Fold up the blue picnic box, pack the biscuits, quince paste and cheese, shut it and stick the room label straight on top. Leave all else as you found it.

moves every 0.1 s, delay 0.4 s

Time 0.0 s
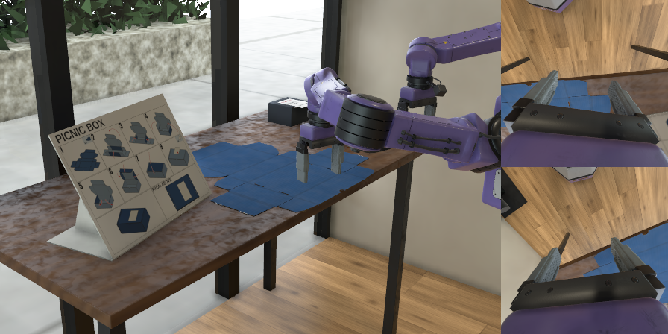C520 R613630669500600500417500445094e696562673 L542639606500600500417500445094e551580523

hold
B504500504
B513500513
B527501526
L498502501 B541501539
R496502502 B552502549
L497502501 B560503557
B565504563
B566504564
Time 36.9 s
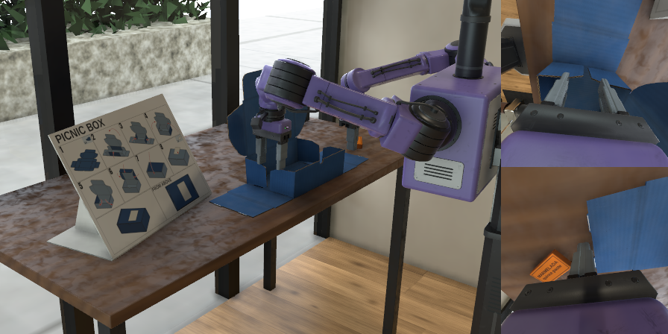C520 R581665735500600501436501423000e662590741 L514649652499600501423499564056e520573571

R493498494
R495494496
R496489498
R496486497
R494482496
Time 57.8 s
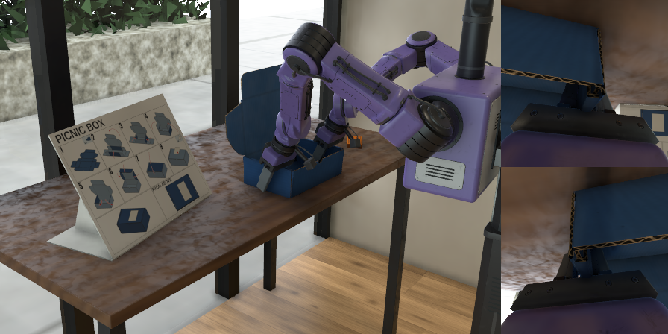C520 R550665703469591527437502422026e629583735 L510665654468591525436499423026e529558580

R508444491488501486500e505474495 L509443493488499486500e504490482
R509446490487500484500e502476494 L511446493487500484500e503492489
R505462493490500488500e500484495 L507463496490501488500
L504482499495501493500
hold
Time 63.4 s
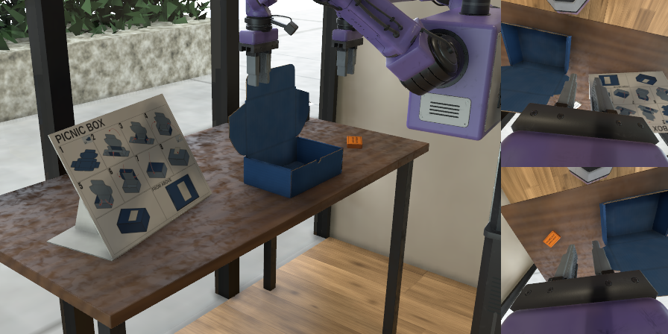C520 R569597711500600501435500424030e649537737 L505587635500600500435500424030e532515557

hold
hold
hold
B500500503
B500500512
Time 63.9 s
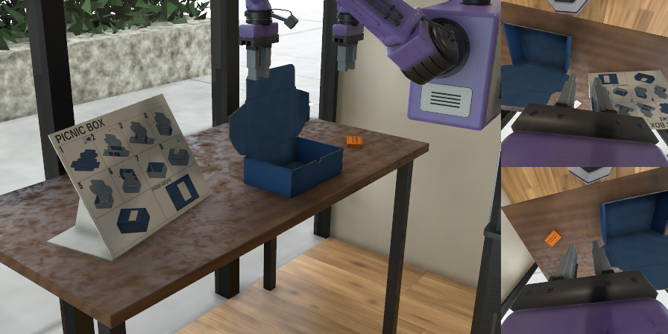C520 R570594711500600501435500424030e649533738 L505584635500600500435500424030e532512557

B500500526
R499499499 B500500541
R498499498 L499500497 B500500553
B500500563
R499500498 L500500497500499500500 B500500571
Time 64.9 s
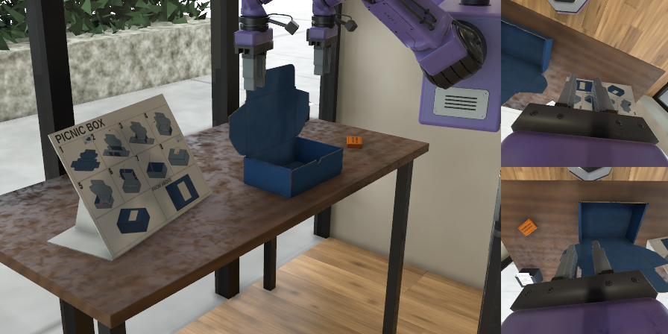C520 R548594693500600501454500411030e622533737 L502584604500600500454500411030e544512537

B500500567
L500499501 B500500557
B500500546
R501500502 B500500533
L500500502 B500500519
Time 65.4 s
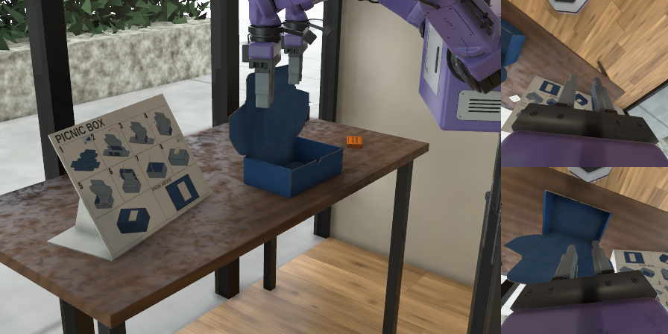C520 R528594665500600501480501402030e587533728 L508584567500600500481500402030e567512514

B502500506
R500500502 L500500503500501500500 B510500500
R500500502 L499500502 B521500499
B534500500
B545500500
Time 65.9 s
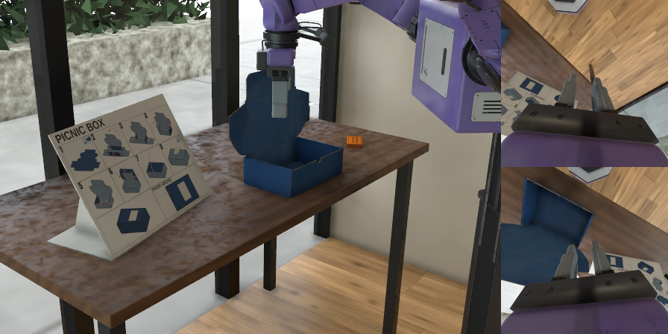C520 R522594651500600501493501400030e570533719 L514584551500600500493500400030e582512505

B555500500
B562500500
B567500500
B570500501
B570500501
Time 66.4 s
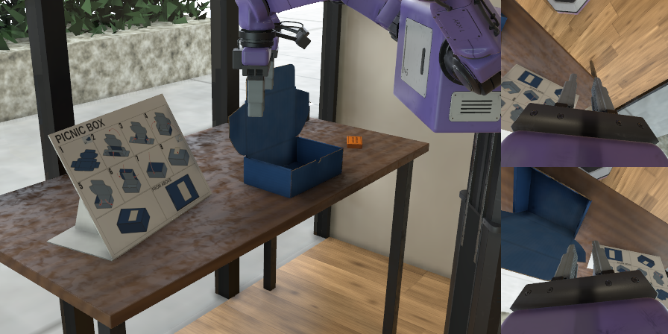C520 R507594651499600500493500400030e558533719 L500584551500600500492500400030e569512504

R499500500 B568500501
B563500500
B557500500
B548500500
B537500500
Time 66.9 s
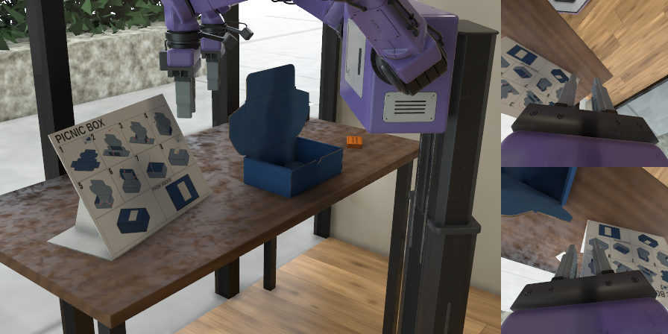C520 R472594649500600500493500400030e524533717 L465584549500600500493500400030e536512503

B525500500
B513500500
B504500498
B500500491
B499500482
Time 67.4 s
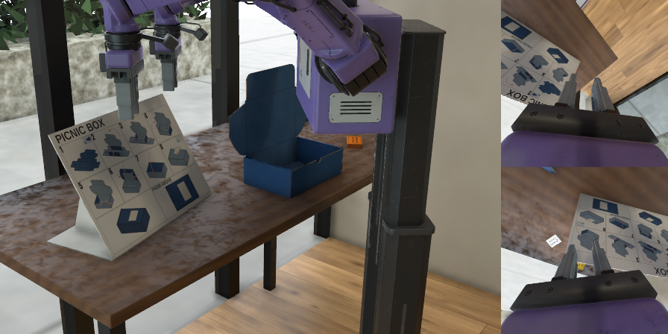C520 R445594648500600500493500400030e495533716 L438585548501600500493500400030e507512501

B500500472
L498500502 B500500463
R499501502 L498500502 B500500455
B500500448
B500500441
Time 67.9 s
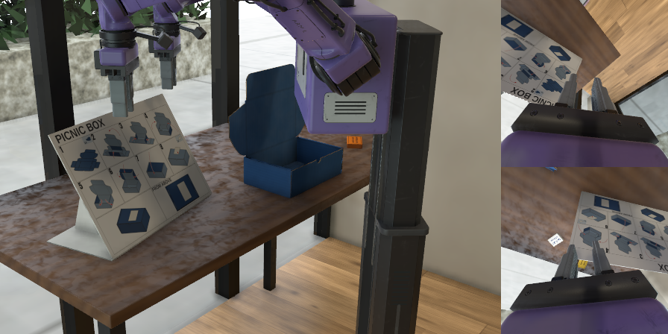C520 R447594651500600501490501401030e496533717 L437584551500600501489501401030e503512502

L501499501 B500500435
B500500429
R500500501 B500500424
L500500501 B500500419
B500500416
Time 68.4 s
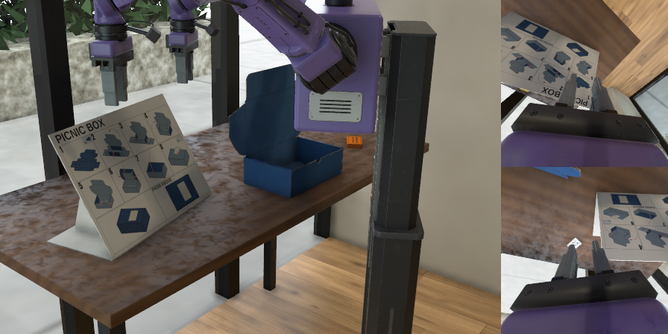C520 R457594670500600501472501404030e515533726 L429584574500600500472500404030e487512513

B500500413
B500500412
B500500411
B500500412
B500500413
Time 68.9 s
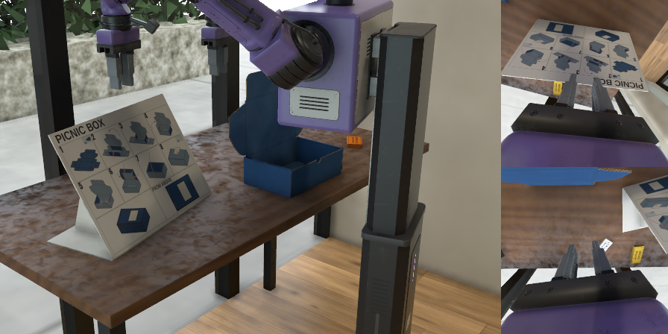C520 R482594699500600501444500417030e558533734 L426584617500600500444500417030e462511543

B500500415
B500500417
B500500422
B500500427
B500500433
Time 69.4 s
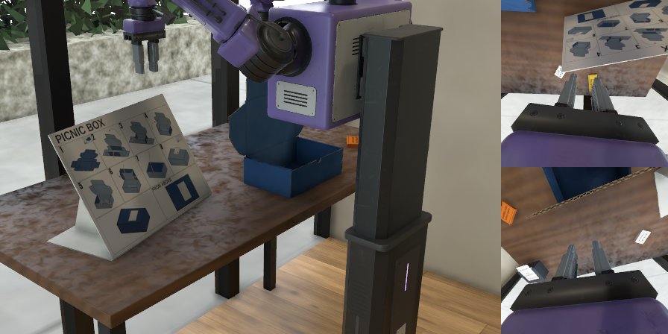C520 R511594717500600501423500436030e590533731 L435584653500600500423500436030e449511569

B500500438
B500500445
B500500453
L499500499 B500500462
R499499499 B500500470
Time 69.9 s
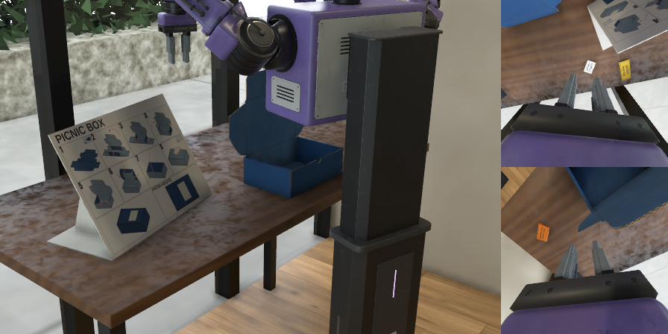C520 R543594726500600500409500458030e623533718 L452584684500600500409500458030e444511600

B500500478
R498500499 L499500499 B500500487
R498500500 L499500498
hold
L499500499
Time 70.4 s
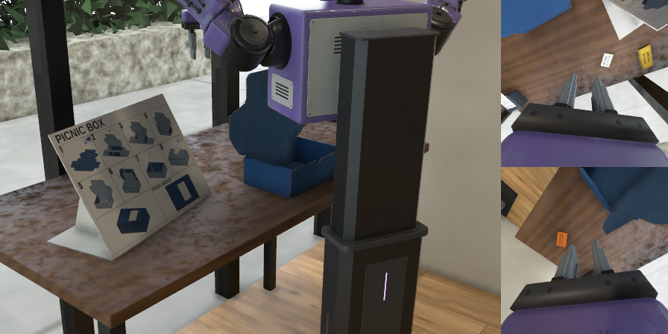C520 R560594727500600500404500471030e641533707 L464584699500600500404500472030e445511618

hold
hold
hold
L488508494500496500500
L474517488501491501500
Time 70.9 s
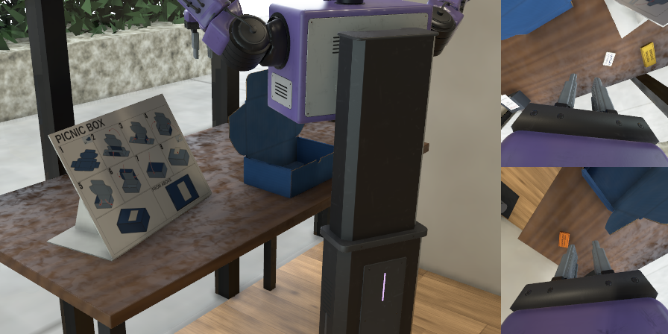C520 R562594727500600500404500473030e642533705 L465584700500600500404500473030e445511621

L458527482502485501500
L450532479502481501504e480515476
L445534479502479501500e479519476
L444535480502479502512e481520478
L444535483502479502500e484519482
